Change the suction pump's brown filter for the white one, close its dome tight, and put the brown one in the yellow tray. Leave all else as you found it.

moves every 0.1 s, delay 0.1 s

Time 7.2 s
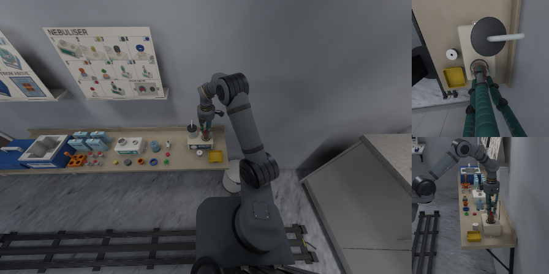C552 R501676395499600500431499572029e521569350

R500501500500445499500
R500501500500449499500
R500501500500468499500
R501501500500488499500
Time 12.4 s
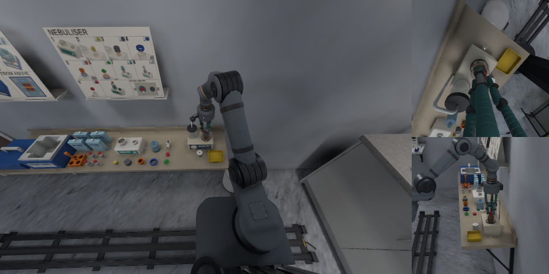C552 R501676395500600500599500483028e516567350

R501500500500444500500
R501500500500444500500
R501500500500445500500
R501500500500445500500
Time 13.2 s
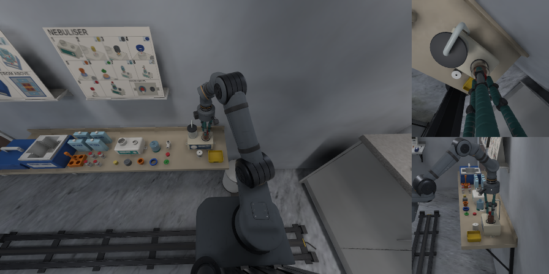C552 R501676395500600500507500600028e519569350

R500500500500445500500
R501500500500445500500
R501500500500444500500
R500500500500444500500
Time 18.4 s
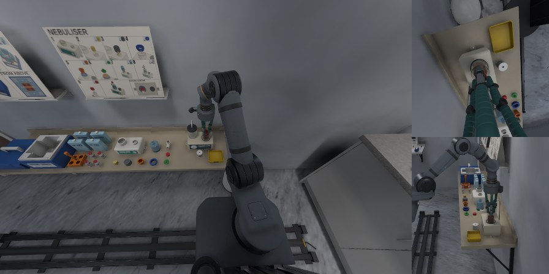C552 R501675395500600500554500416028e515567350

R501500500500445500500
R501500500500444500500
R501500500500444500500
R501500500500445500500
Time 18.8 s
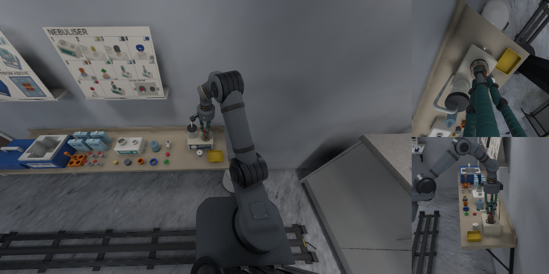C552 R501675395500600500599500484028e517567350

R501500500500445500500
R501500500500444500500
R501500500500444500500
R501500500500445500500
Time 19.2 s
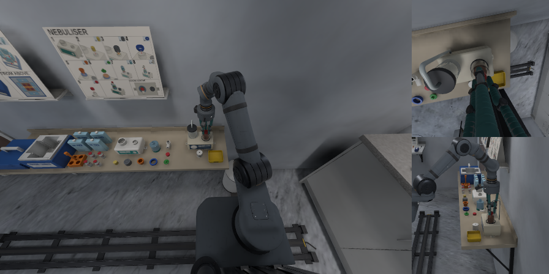C552 R501675395500600500578500563028e519568350

R501500500500445500500
R501500500500445500500
R500500500500445500500
R500500500500445500500
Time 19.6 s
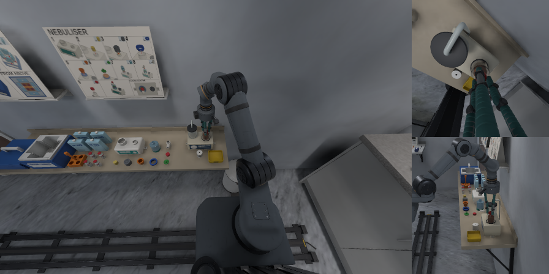C552 R501675395500600500507500600028e520569350

R500500500500444500500
R500500500500444500500
R500500500500445500500
R500500500500445500500
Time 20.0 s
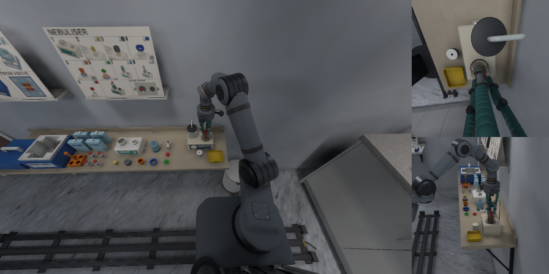C552 R501675395500600500430500571028e521569350

R500500500500445500500
R500500500500448500500
R500500500500468500500
R500500500500488500500
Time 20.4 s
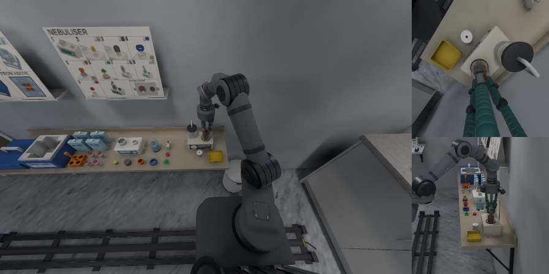C552 R501675395500600500400500503028e522570350

hold
hold
R500500500500508500510
R500500500500517500509
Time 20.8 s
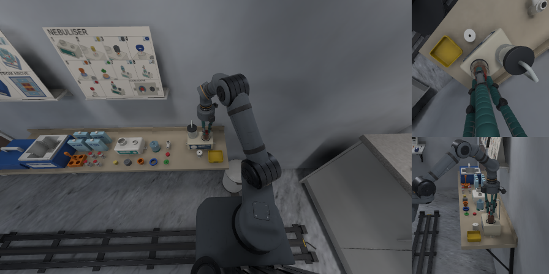C552 R501675395500600500400500500028e522570350

R500500500500533500500
R500500500500548500500
R500500500500554500500
R500500500500555500500
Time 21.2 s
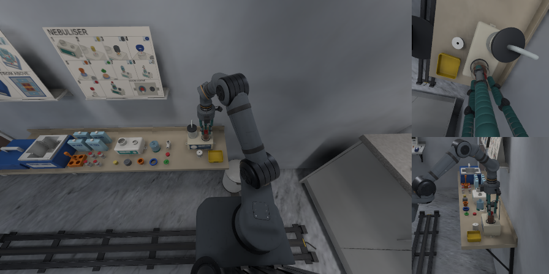C552 R501675395500600500415500553037e521570350

R500500500500555500500
R500500500500555500500
R500500500500556500500
R499500500500555500500
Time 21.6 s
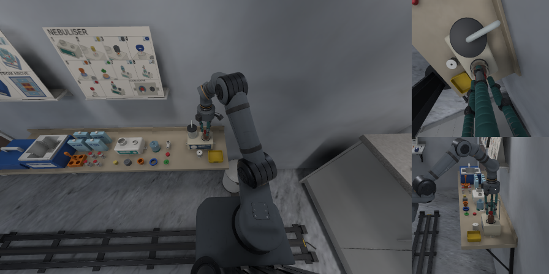C552 R501675395500600500482500598037e520569350

R500500500500555500500
R500500500500555500500
R500500500500556500500
R500500500500555500500
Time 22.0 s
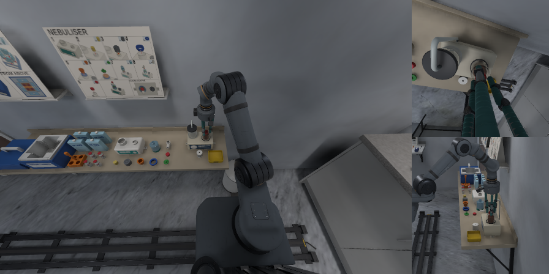C552 R501675395500600500561500579037e519568350

R500500500500555500500
R500500500500555500500
R500500500500555500500
R500500500500555499500
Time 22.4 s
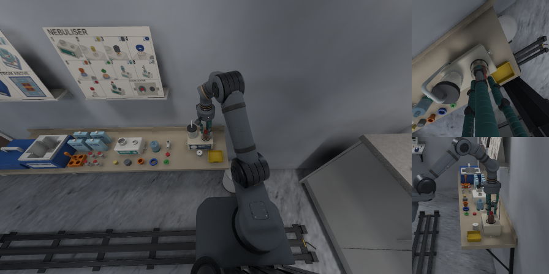C552 R501675395500600500600500508037e518568350

R500500500500555499500
R500500500501556500500e500499499
R500500500501556500500
R501499500500555500500
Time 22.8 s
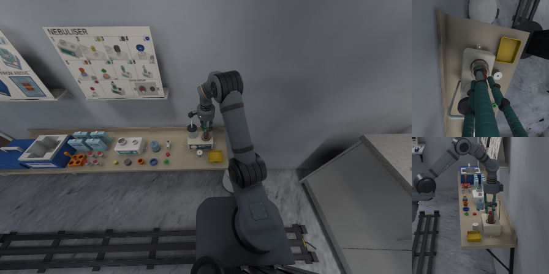C552 R501675395500600500573500431037e517567350

R500500500500555500500
R499500500500555500500
R499500499500555500500
R500500500500556500500
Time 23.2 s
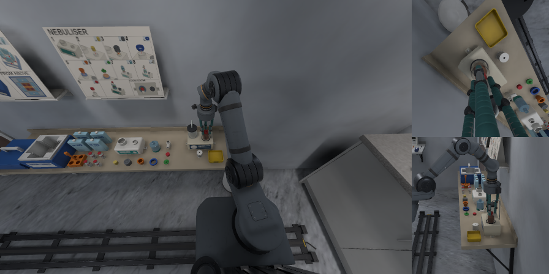C552 R501675395500600500499500400037e515567350

R501500500500556499500
R500500500500555499500
R500500500501555500500
R500500500501551500485
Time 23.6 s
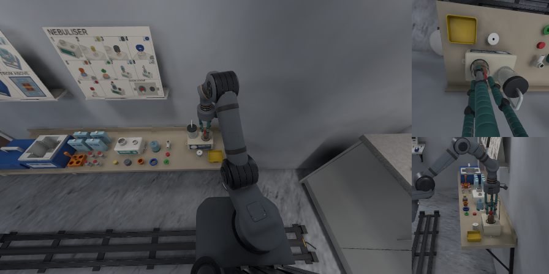C552 R501675395500600500425500434037e513567349

R500500500500525500500
R500500500500495499500
R500500500500469499500
R501500500500452500500
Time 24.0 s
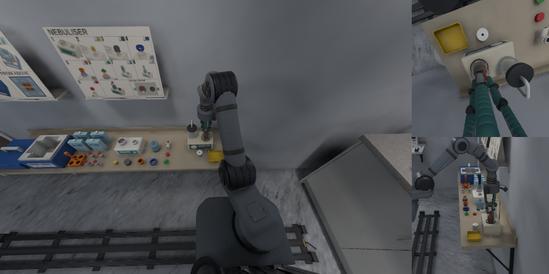C552 R501675395500600500412500452029e512567348

R501500500499445500500
R501500500500445500492
R501500500500445500500
R501500500500445500500
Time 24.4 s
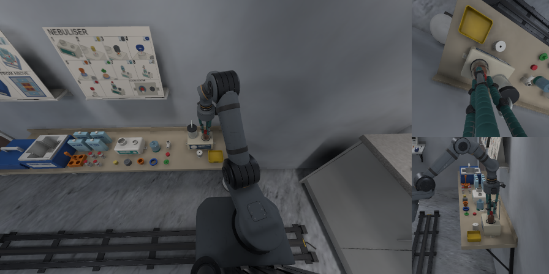C552 R501675395500600500474500403028e514567349

R501500500500445500500
R500500500500444500500
R501500500500444500500
R501500500500445500500
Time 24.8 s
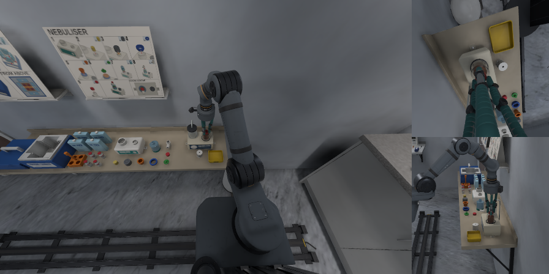C552 R501675395500600500554500416028e516567350

R501500500500445500500
R501500500500445499500
R500500500500444500500
R500500500500445500500
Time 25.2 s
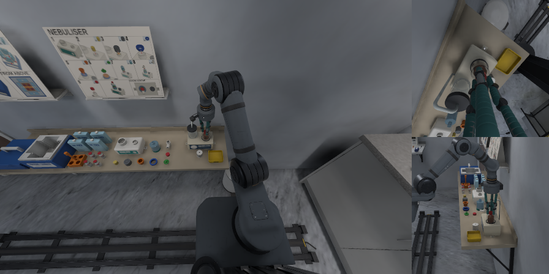C552 R501675395500600500599500484028e517567350

R500500500500445500500
R501500500500444500500
R501500500500444500500
R500500500500445500500
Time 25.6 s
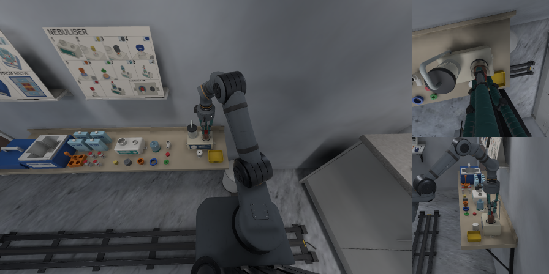C552 R501675395500600500578500562028e519568350

R500500500500445500500
R500500500500444500500
R500500500500444500500
R500500500500445500500
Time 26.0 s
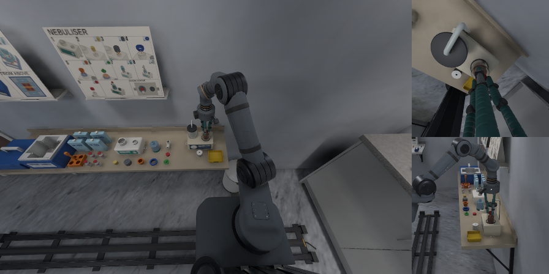C552 R501675395500600500507500600028e520569350

R500500500500445500500
R500499500500444500500
R500499500500444500500
R500498500500445500500
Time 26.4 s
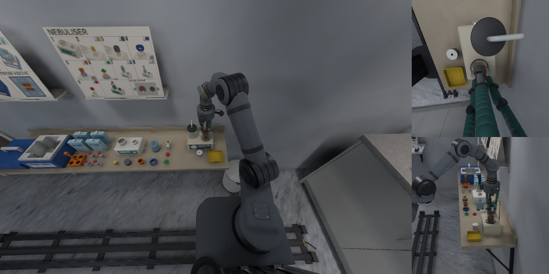C553 R501675394500600500431500572028e521569350

R500498500500445500500
R500498500500448500500
R500498500500467500500
hold
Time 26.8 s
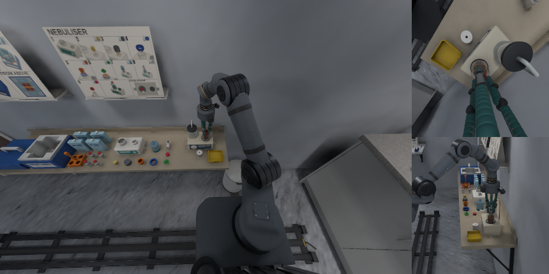C553 R501675394500600500400500503028e522570350

hold
R500498500500500500500
hold
R500500500
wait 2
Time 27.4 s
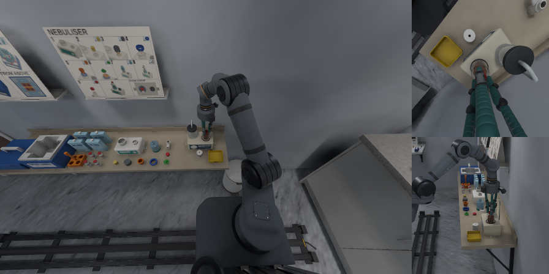C552 R501675395500600500400500499028e522570350

hold
R500499500500507500510
R500498500500516500509
R500498500500532500500
R501500499500547500500
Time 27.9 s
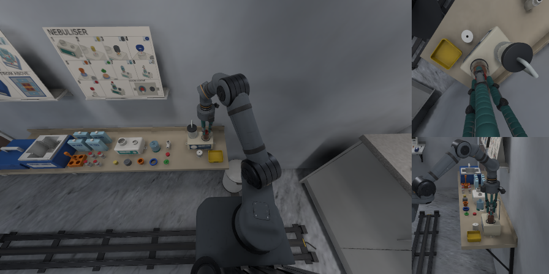C552 R501674395500600500401500511033e522570350

R500501499500554500500
R500500500500555500500
R500500500500555500500
R500500500500555500500
